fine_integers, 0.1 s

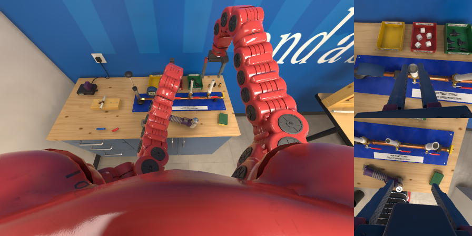R 681 -209 1217, 0 0 -100, 0 -100 0, 80. L 767 19 1103, 59 9 -80, 16 -99 0, 20. Camera 151 -4 1682, 49 -1 -87, -3 -100 0
68143,-20895,121689,-31394,13,22,8000,76726,1950,110322,-29292,-2327,-9726,1962

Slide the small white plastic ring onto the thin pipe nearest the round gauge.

68167,-20872,121681,-31408,10,13,8000,76658,1992,110145,-29302,-2345,-9599,4462
